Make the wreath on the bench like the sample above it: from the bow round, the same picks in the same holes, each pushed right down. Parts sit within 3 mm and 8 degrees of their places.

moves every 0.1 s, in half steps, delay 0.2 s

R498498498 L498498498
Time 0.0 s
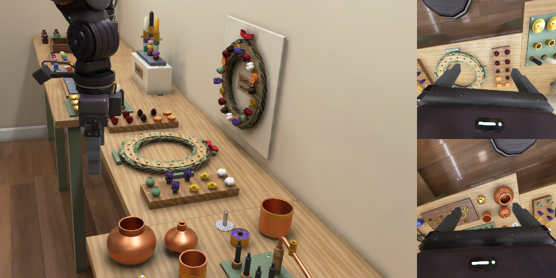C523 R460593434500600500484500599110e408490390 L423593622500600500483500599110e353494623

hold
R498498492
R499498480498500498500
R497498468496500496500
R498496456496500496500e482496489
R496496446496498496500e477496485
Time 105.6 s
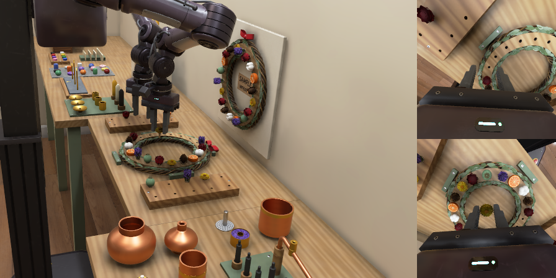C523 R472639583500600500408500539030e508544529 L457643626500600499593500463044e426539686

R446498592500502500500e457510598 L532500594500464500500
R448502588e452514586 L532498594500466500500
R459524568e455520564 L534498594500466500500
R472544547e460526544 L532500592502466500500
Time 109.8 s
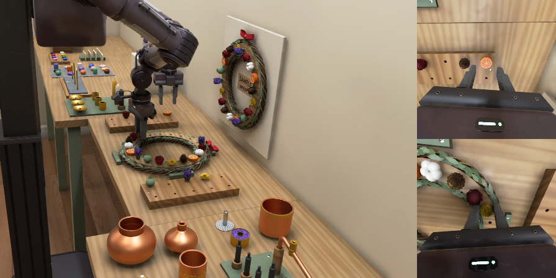C523 R455660613500600500446500584030e487565552 L474648672501600500595499530044e415536691

R500506496500500500513
R500502496
R498500496
hold
hold
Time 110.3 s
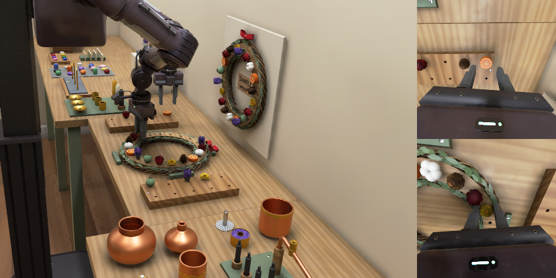C523 R456660613500600500446500584042e488565551 L474648672500600500595500530044e415536691

hold
R498498498
R500494498
R500478498
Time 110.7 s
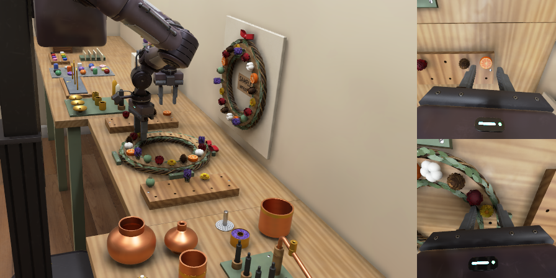C523 R455660613500600500446500584043e488565551 L474648672501600500595500530044e415536691

R502456494
R507432484500496500500
R515422469500492500493e543454484
R533448441500488500500e558440467
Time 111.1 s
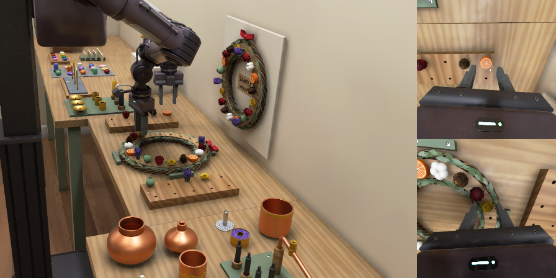C523 R456651611500600500445500583043e491562550 L474648672501600500595500530044e415536691

R548482414500486500500e559452437
R555498402500488500500e550472414
R555500402500488500500e538480406
R552500404500486500500e530478403
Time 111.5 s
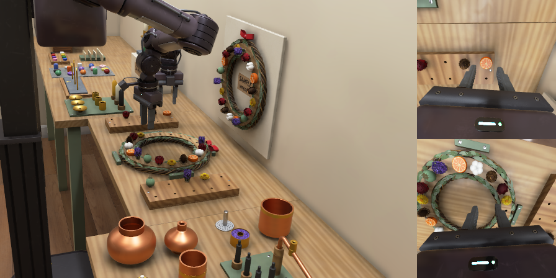C523 R466644595500600500437500578036e503552536 L474648672500600500595500530044e415536691

R552500406498486500500e524474403
R552500406498486500500e515476399
R554500406500486500500e503480390 L498498498
R554502404500486500500e495478388
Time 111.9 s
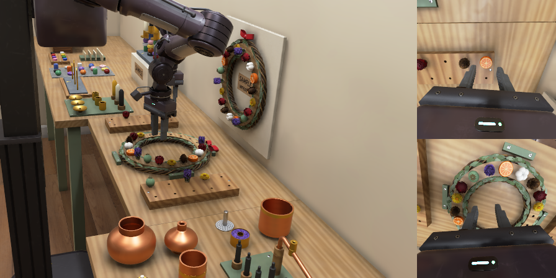C523 R478644574500600500429500571036e509547514 L474648672501600500595500530044e415536691

R555500402500488500500e489468395
R552498404500488500500
R552500408500486500500
R548502416500486500500
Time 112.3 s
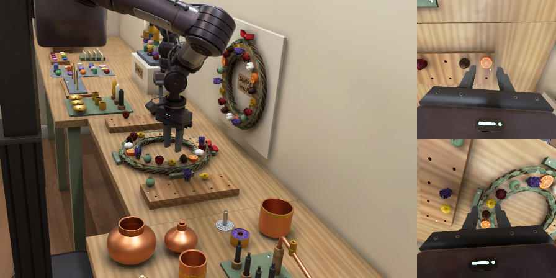C523 R490644553500600500423500563036e506540489 L474647672500600500595500530044e415536691

R541506426500488500500
R528512449500488498500
R515516471500490498500
R505512488
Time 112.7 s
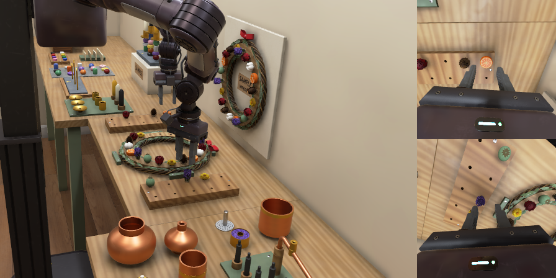C523 R499646537500600501417500555036e500536474 L474647672501600500595500530044e415536691

R500504498
hold
hold
hold
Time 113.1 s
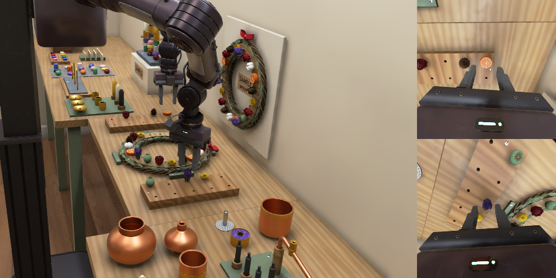C523 R500648536500600500416500554036e499536474 L474648672500600500595500530044e415536691

hold
R496498500
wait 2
R498500500
hold
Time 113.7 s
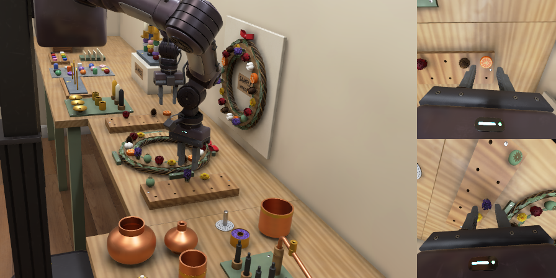C523 R500648536500600500416500554036e499536474 L474647672500600500595500530044e415536691

hold
R498518500e507504512
R498536500e511512523
R498540500
R498536500
R498526498
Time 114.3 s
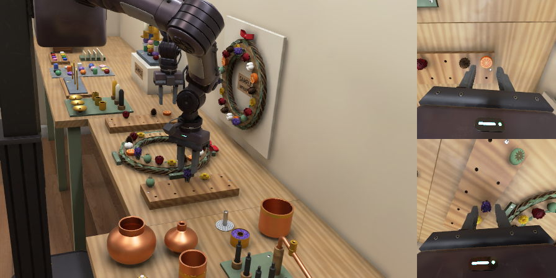C523 R500653536500600500416500554036e500539477 L474648672500600500595500530044e415536691

R498516498500500500464
R498508498
R498504500
hold
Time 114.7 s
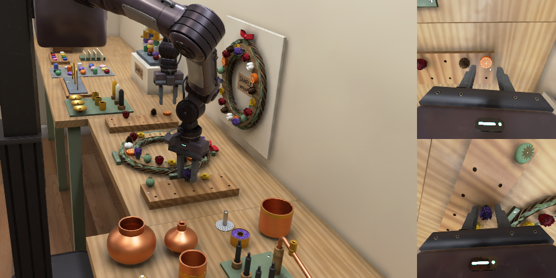C523 R500658536500600500416500554036e501541478 L474647672501600500595500530044e415536691

hold
hold
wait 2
R500482500
R500458500
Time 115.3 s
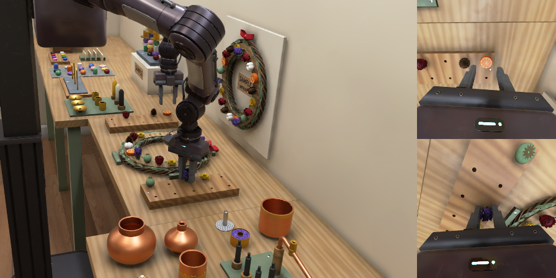C523 R500659536500600500416500554024e501541478 L474647672500600500595500530044e415536691

R496432502
R494416508500502500500
R483430531498504500500e515478517
R471454561498504500500e534494554
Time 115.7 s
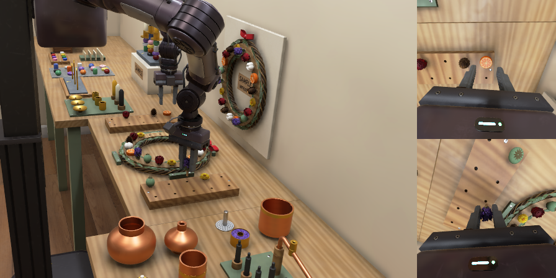C523 R499645537500600501416500554024e499535474 L474647672500600500595500530044e415536691

R462476582500504500500e538512580
R460492588500504500500e536522590
R456498590500504500500e531522600
R456500590500504500500
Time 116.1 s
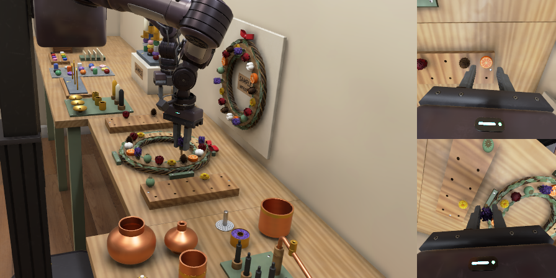C523 R492639554500600500418500557024e507537489 L474648672500600500595500530044e415536691

R456500590500504500500
R456498590
R458498588502504500500
R458500588e490516598
